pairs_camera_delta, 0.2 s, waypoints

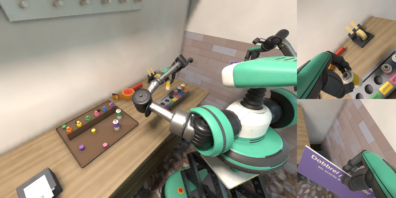R 675 -243 906, -1 77 63, -1 -63 77, 0, tips 15 39 124, 23 52 126, 5 52 125, -10 43 56, -22 42 51. L 147 -128 957, 1 75 66, 56 54 -63, 26, tips 15 -25 124, 24 -67 126, 6 -66 125, -10 -42 56, -22 -42 51. Base. Camera 717, 2 -77 -63

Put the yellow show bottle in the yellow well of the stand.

R: position x=+0 y=+0 z=+0 thumb thumb_x=+2 thumb_y=+19 thumb_z=-7 index index_x=-2 index_y=-10 index_z=-4 middle middle_x=+0 middle_y=-9 middle_z=-4 ring ring_x=+0 ring_y=-1 ring_z=+0 little little_x=+0 little_y=+0 little_z=+0 | L: position x=+28 y=+16 z=+40 rotation rx=+0.0 ry=+1.2 rz=+0.9 grip=-15 thumb thumb_x=+1 thumb_y=-15 thumb_z=-4 index index_x=-1 index_y=+9 index_z=-2 middle middle_x=+0 middle_y=+6 middle_z=-2 ring ring_x=+0 ring_y=+0 ring_z=+0 little little_x=+1 little_y=+1 little_z=+0 | base forward=+0 left=+0 turn_left=+0.0
